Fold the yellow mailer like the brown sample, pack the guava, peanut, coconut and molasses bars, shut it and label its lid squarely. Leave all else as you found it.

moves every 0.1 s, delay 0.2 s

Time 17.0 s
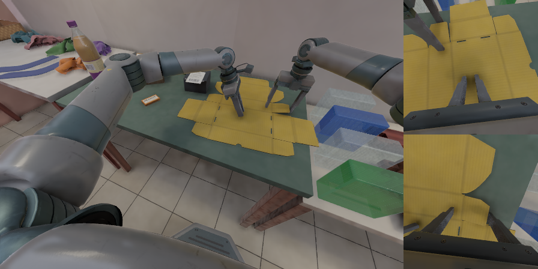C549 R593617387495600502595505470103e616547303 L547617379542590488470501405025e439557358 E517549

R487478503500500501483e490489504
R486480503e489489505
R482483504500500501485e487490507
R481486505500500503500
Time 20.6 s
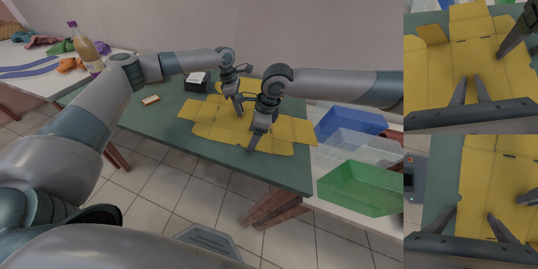C549 R549619339501600505530494595102e624544298 L547617379541590488470501405025e439557358 E517549

hold
hold
R501501501
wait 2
R501502504500499500500
R501502507
R501502509
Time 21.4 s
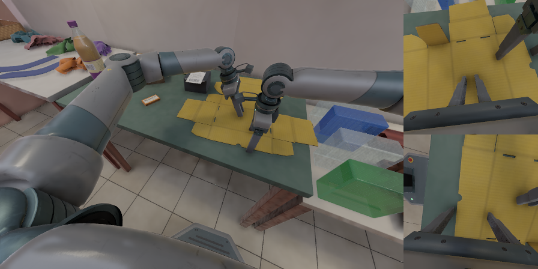C549 R549619339501600505531495595102e624544298 L547618379542590488470501405025e439557358 E517549

R502502509
R502502507
R502501505
R501498505
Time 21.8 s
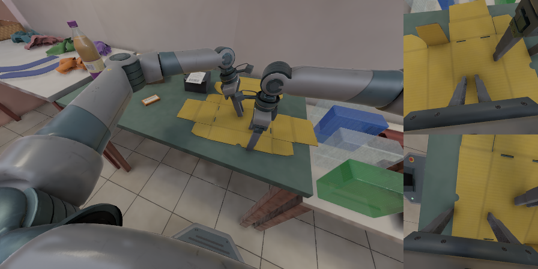C549 R549619341501600503530496595103e623544299 L547618379541590488470501405025e439557358 E517549

R501495505
R501490505
R502486506
R502483508
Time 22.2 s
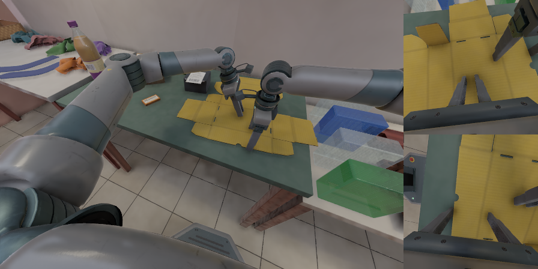C549 R549618341501600503529497596103e623544299 L547617379541590488470501405025e439557358 E517549

R503481509
R503480511
R503480513
R504481515
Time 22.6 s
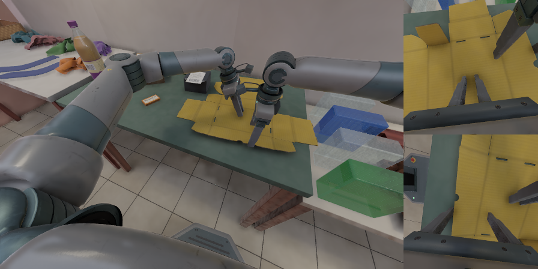C549 R550612342501600503529497596103e623542299 L547618379542590488470501405025e439557358 E517549

R504485514
R499497499e501494498
R495512483
R494528480
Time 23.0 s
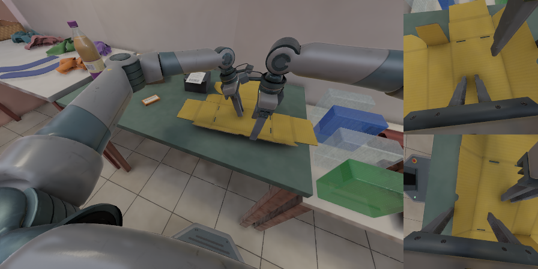C549 R551606346501600503529497596103e622538299 L547618380542590488470501405025e439557358 E517549

R497535487
R500527500
R503512508
R503495511
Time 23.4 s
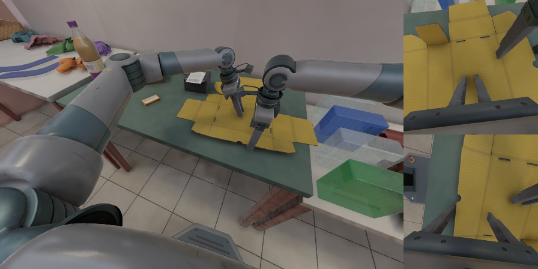C549 R549614340501600505530495595102e623541298 L547617379542590488470501405025e439557358 E517549

R503485510500500500490
R503478511
R504476515502500500487
R505477517
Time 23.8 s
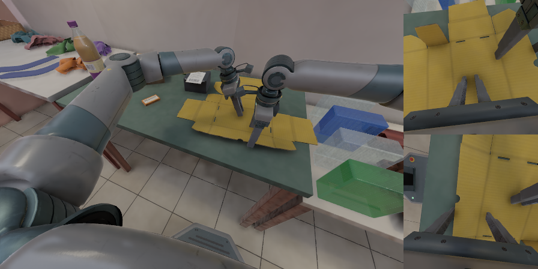C549 R550615342501600504529496596093e623542299 L547617380542590488470501404023e439557358 E517549

R506480520502501500488 L501516494
R507483523
R508487527502501499488e494492503
R509491530e492495505
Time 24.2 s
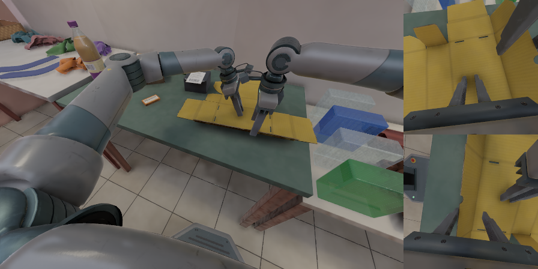C549 R551606347501600504529496596071e622538299 L547618380542590489470501404023e439557358 E517549

R510496530501501499489e491498506
R510502530e491504507
R510510529501500500500e491508508
R510520530
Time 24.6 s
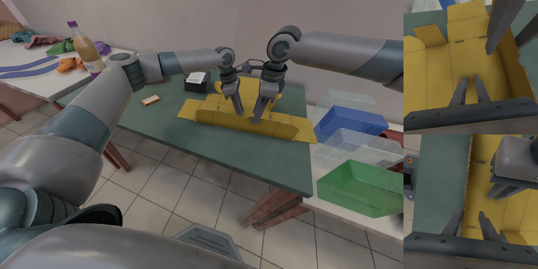C549 R554603357501600504529496596049e619536300 L547618380542590488470501404023e439557358 E517549

R510527528
R507523520
R505510509
R508489502
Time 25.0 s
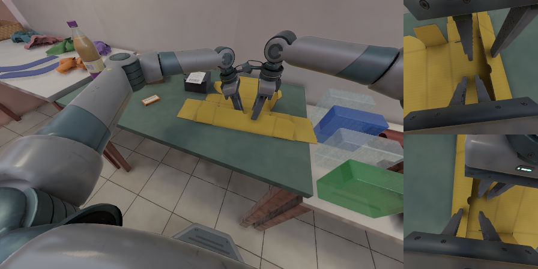C549 R557608366501600504529496596049e616540303 L547618380542590488470501404023e439557358 E517549

R514470498502501499506
R521457485
R524458468501500500519e527475475
R525472449499500500500e536482467
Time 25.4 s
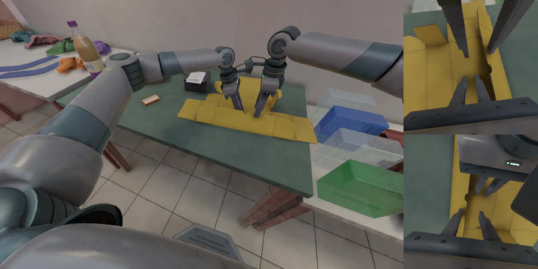C550 R560603367501600504529496595056e616539302 L547617379542590488470501404023e439557358 E517549

R525487437498500500513e541491462
R525496430e543498458
R525499428497500501513e542500455
R524499427
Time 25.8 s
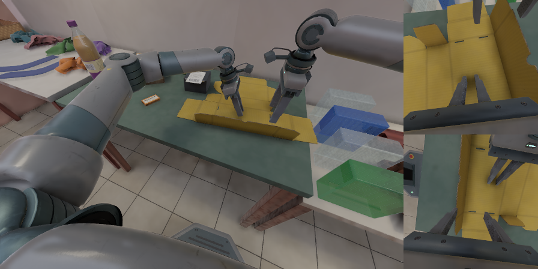C549 R567594352501600504530495595081e628532291 L547617379542590488470501404023e439557358 E517549

R523502428497500501509
R521511436497500500500
R517522447
R511532466
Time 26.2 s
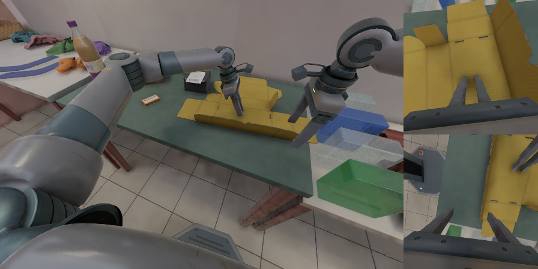C549 R577595324500600503530497595103e643532274 L547617380541590488470501404023e439557358 E517549

R505536484498499501500
R501527495
hold
hold
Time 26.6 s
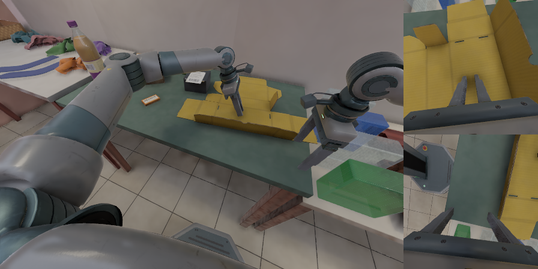C549 R580604313500600501529499596103e650539264 L547617380541590488470501405023e439557358 E517549

hold
hold
hold
R508500522e496498507
R516500541500499500500
